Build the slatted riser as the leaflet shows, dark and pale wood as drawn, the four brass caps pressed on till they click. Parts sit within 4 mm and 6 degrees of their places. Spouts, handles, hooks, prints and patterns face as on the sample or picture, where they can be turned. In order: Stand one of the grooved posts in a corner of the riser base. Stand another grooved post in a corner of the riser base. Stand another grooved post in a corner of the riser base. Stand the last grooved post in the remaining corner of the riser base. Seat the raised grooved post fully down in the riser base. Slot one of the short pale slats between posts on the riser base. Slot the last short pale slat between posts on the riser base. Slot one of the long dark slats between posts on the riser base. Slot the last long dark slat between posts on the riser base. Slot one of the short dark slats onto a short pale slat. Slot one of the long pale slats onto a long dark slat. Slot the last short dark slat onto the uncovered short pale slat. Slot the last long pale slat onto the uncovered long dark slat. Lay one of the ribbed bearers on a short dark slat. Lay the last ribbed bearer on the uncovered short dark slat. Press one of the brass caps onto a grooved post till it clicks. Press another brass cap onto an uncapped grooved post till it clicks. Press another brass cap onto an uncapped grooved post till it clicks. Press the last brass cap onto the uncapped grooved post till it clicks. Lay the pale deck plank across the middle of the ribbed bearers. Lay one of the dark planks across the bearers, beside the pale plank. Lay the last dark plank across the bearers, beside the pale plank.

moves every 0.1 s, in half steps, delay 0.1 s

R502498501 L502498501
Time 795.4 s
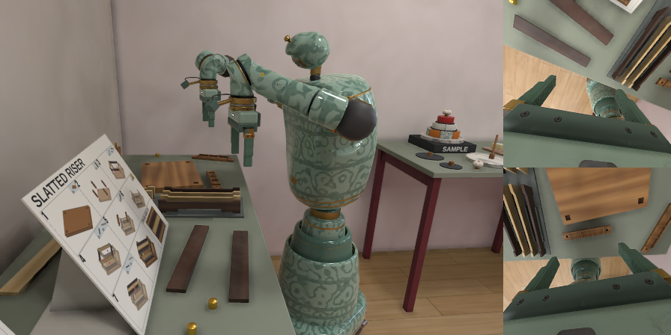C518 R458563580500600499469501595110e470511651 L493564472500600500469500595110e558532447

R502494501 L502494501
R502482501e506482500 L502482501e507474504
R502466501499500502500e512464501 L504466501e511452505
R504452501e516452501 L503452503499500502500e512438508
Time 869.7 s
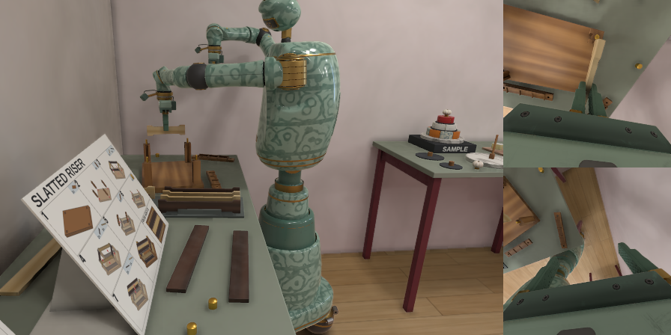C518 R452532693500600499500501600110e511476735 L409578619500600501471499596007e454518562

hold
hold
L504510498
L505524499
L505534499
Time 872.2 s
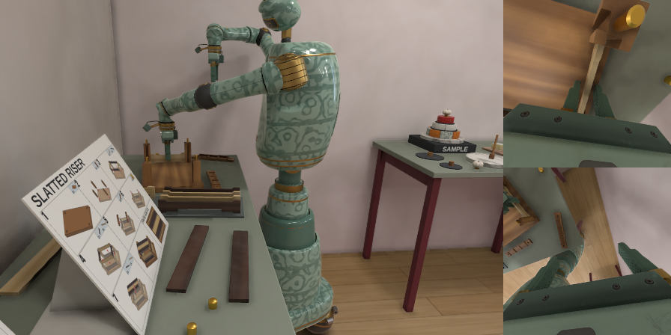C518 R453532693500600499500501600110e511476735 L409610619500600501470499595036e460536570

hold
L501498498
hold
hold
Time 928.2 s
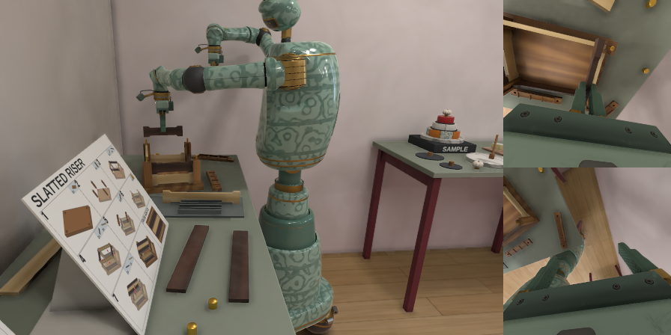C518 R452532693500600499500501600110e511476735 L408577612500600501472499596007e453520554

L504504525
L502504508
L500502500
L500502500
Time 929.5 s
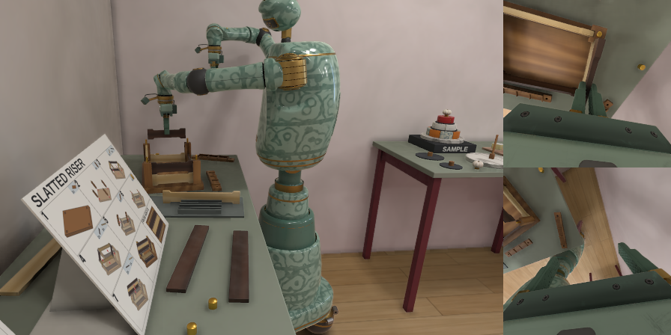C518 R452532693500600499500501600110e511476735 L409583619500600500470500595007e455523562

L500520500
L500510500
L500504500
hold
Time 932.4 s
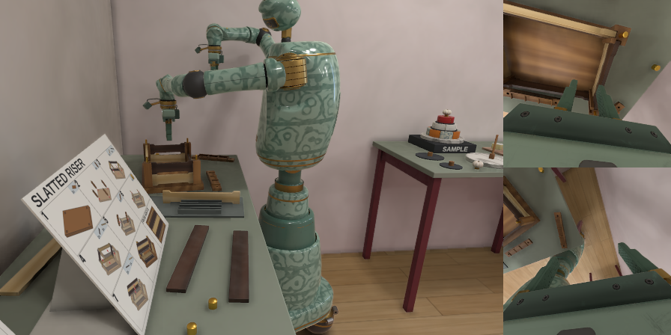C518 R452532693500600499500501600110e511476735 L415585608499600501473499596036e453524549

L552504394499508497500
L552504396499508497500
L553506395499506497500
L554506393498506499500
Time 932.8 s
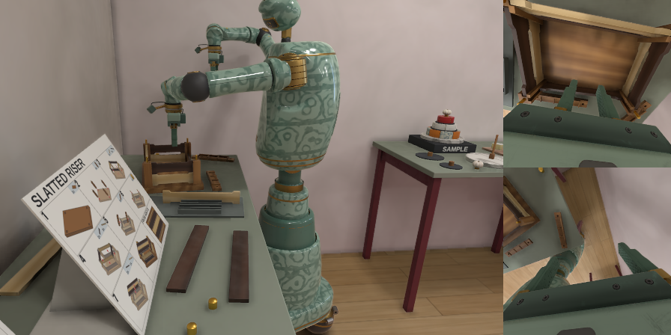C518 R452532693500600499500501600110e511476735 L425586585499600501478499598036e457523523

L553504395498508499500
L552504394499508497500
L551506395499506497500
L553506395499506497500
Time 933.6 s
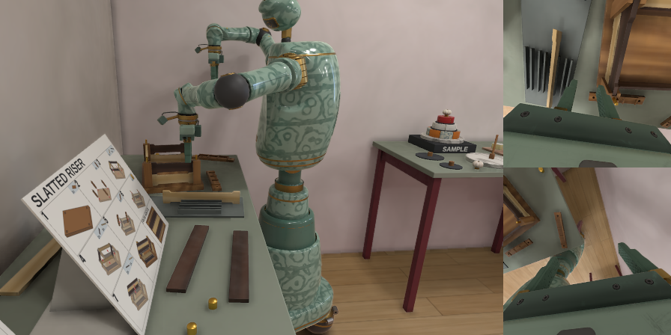C518 R453532693500600499500501600110e511476735 L447588540499600501489499599036e487522483

L544506410499506497500
L533508429
L523508451498504499500
L512506475
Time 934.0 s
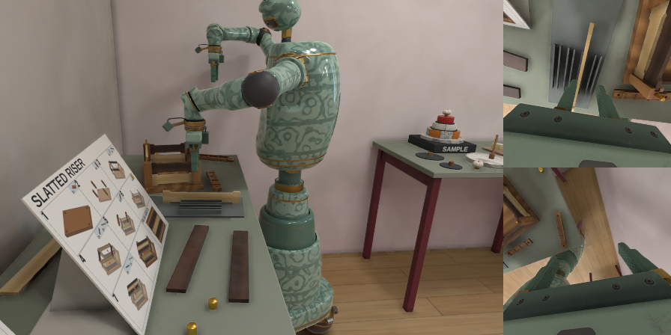C518 R453532693500600499500501600110e511476735 L455590523500600501492499600036e505519474

L505504491
L501502498
hold
hold
L500500500
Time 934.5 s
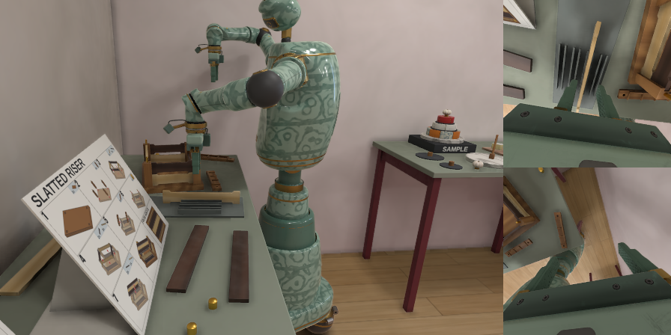C518 R453532693500600499500501600110e511476735 L456591521500600500493500600036e508519473

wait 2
L507512500
L512528500
L518548501
L521564500
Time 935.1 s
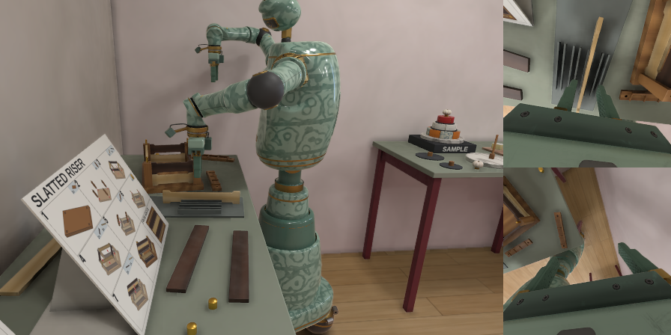C518 R453532693500600499500501600110e511476735 L457595521500600500493500600036e508520473

L514570499
L506566501
L502554501
L501536498
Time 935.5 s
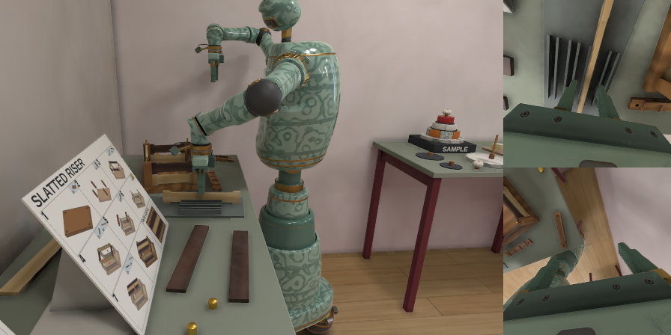C518 R453532693500600499500501600110e511476735 L460610521500600500493500600036e507524474

L500520500
L500508500
L502502501
hold
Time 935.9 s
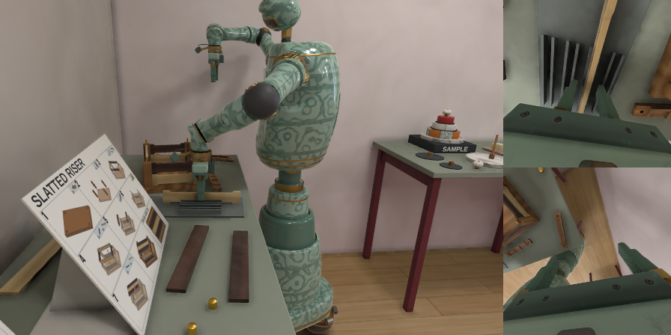C518 R453532693500600499500501600110e511476735 L459614521500600500493500600036e506527474

hold
L501500498500500500464
hold
L500498500
hold
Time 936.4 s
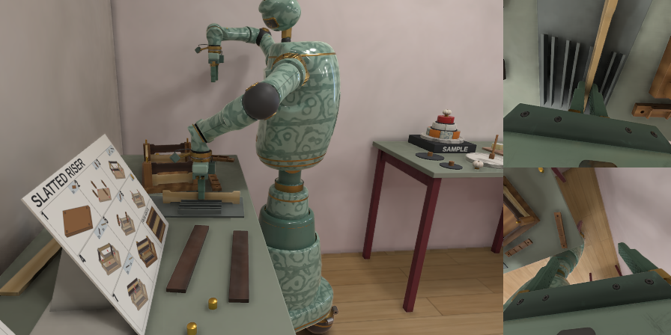C518 R453532693500600499500501600110e511476735 L460614521500600500493500600008e506527474

hold
hold
L500484500
L500466500
L500436500
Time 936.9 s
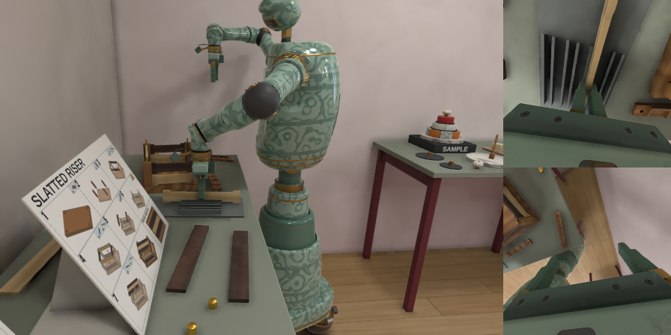C518 R452532693500600499500501600110e511476735 L460612521500600500493500600007e506526474

L500410500
L501396503
L499396511500504500500
L491416532500518500500
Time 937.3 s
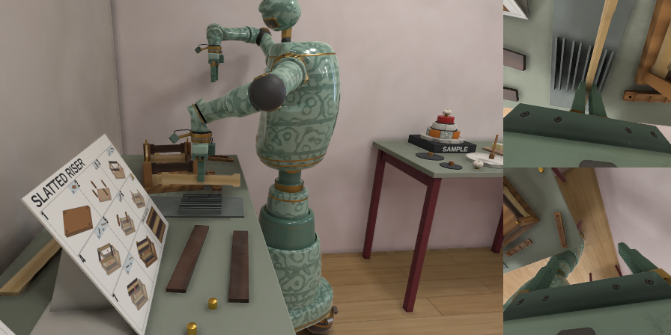C518 R453532693500600499500501600110e511476735 L460595521499600500493500600007e510520472

L484442553500530500500
L480470567500536500500
L479486573500538500500
L479494573501538498500e424504537
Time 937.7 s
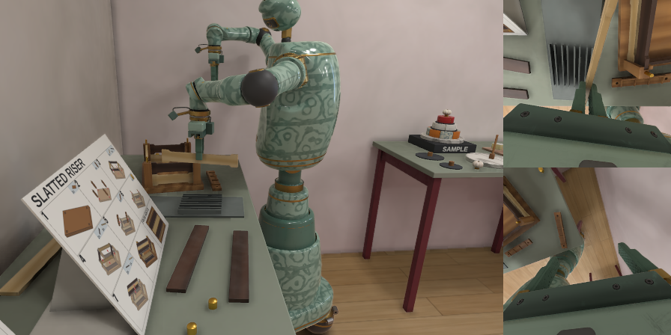C518 R452532693500600499500501600110e511476735 L457582531499600500512500599007e503519474

L479494573500538500500e427504539
L479494573500540500500
L480494571500540500500
L480494571502538501500
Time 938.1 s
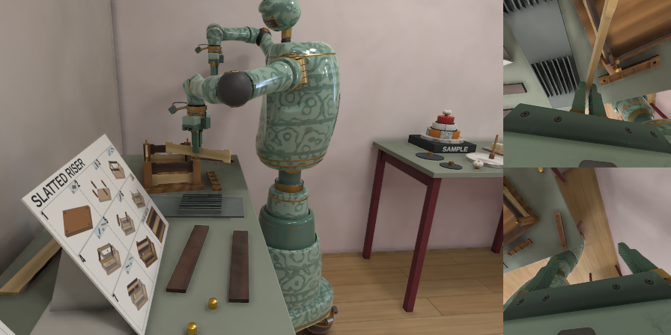C518 R452532693500600499500501600110e511476735 L452581547500600500540500592007e487520483

L480494571502538501500
L480494571502538501500
L480494571502538501500
L480494571500538500500
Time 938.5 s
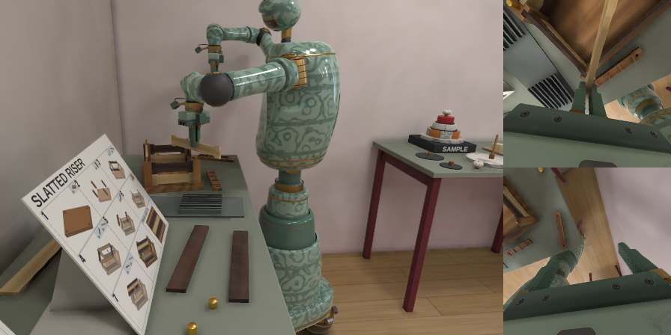C518 R452532693500600499500501600110e511476735 L448580562500600500565500576007e474522494

L480494571500538500500
L480494571502538501500
L481496570501538503500
L483496566501536503500
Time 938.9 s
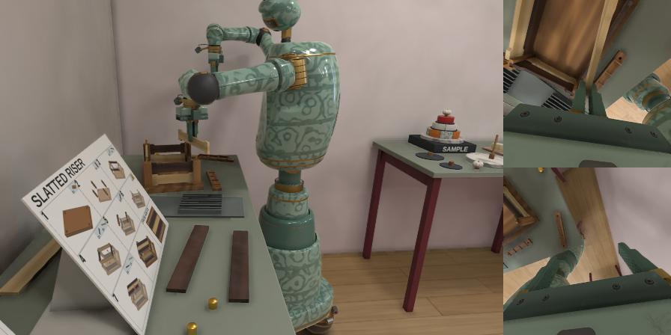C518 R452532693500600499500501600110e511476735 L443579578500600500584500555007e464523508

L482496559500532500500
L486500545500524500500
L491502532502516501500
L497504517502508501500e498514515
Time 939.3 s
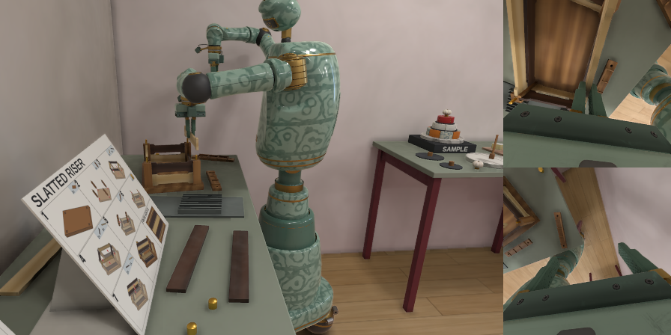C518 R452532693500600499500501600110e511476735 L440578591500600500594500533007e458524520

hold
L500502500
hold
hold
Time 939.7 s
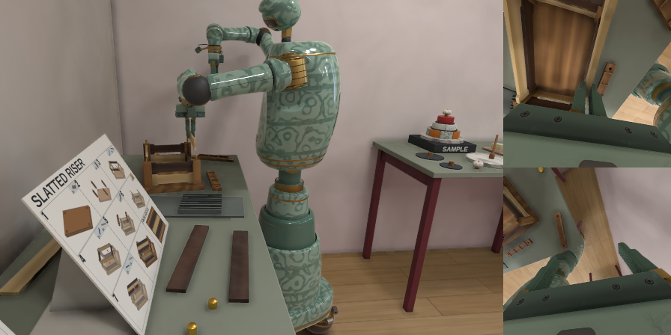C518 R453532693500600499500501600110e511476735 L439579593500600500595500530007e458526522

hold
L504510500500502500500
L504524500
L504532500
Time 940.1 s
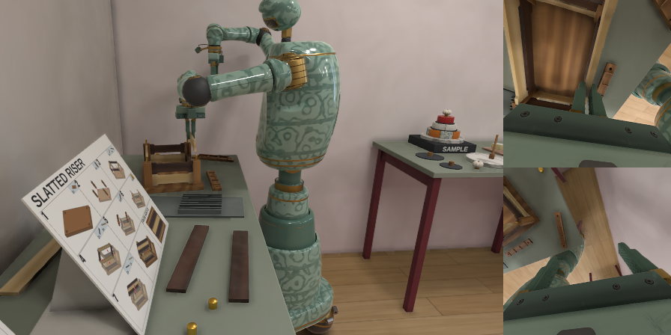C518 R453532693500600499500501600110e511476735 L440581593500600500596500529007e458527522

L503534499
L503530499
L500520500
L500512500
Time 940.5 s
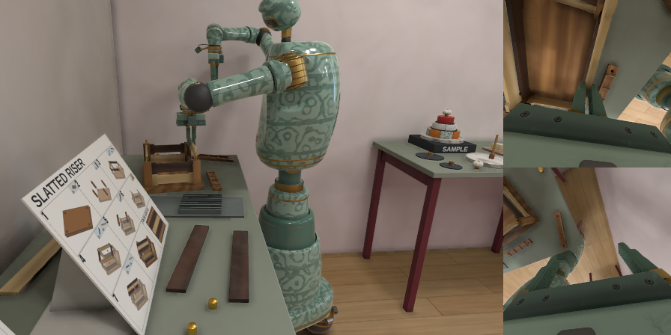C518 R452532693500600499500501600110e511476735 L440588593500600500596500529007e459531522

hold
hold
hold
L500510500
L500522500
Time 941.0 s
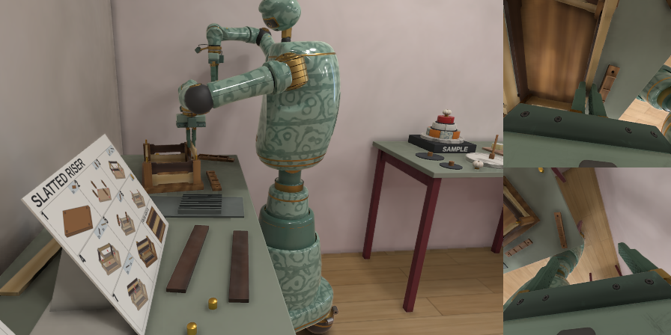C518 R452532693500600499500501600110e511476735 L440589593500600500596500529007e460533522

L501534498
L501538498
L500534500
L500522500
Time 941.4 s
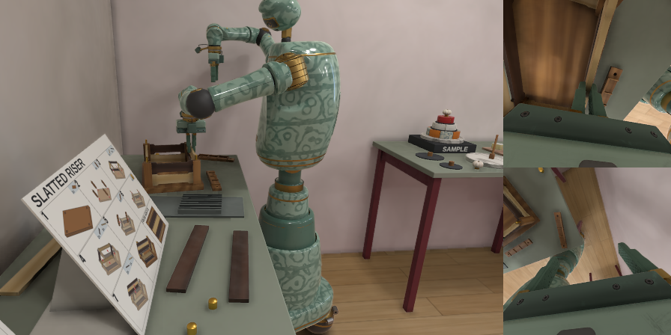C518 R452532693500600499500501600110e511476735 L440595593500600500596500529007e461537523

L500512500
L500504500500500500528
hold
L503500499
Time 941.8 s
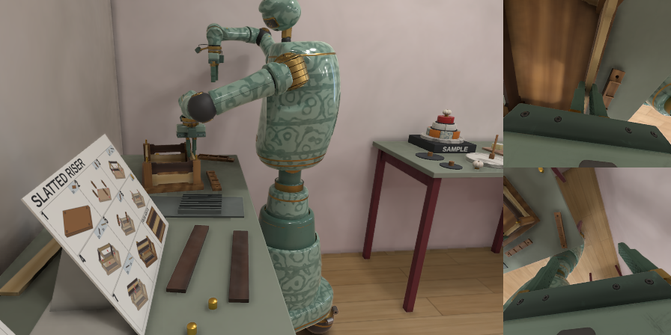C518 R453532693500600499500501600110e511476735 L439599593500600500596500529025e461539523

L503500499
hold
hold
L500484500
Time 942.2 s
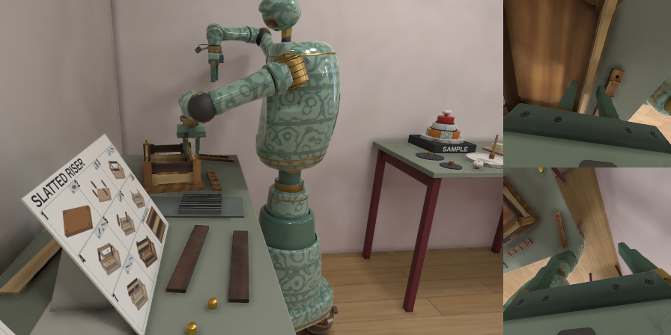C518 R453532693500600499500501600110e511476735 L440599593500600500596500529035e462539523

L504464498
L520444489
L543440476500502500500e501466466
L570470462500504500500e514486451
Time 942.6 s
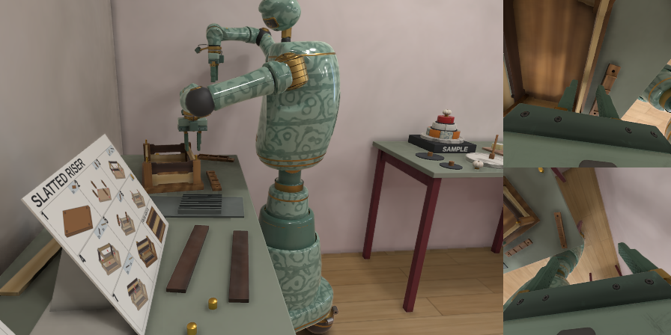C518 R452532693500600499500501600110e511476735 L442591591500600500596500529035e461534521

L588508451500506500522e528506442
L586538455e535526451
L569550464499504497500e535536463
L545552477e528538479
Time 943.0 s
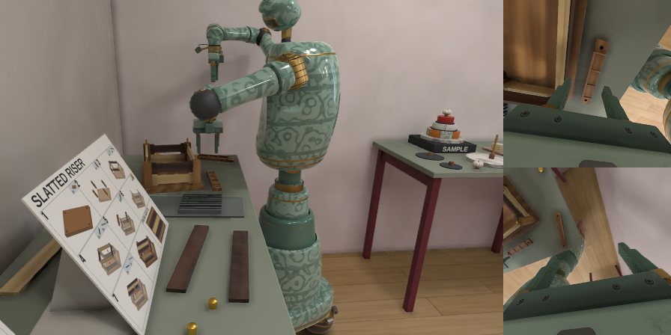C518 R453532693500600499500501600110e511476735 L459593582499600501597501526057e466535510

L520544489
L506528497
L503512499
L502504501
